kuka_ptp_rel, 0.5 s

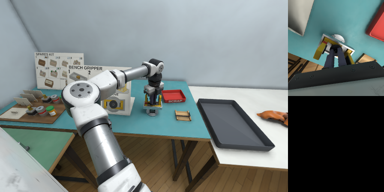R joints -72 110 95 90 70 86 -82, 732 244 946, -1 1 -100, 91 -40 -1, 12. Torso joints 583. Base. Camera 246 42 1388, 70 38 -61, 48 -88 0

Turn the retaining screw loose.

PTP_REL {A1 0.01, A2 0.47, A3 0.73, A4 -0.20, A5 -1.00, A6 -0.66, A7 -55.87}
GRIP(0.4)
SET_torso({t1 1.3})
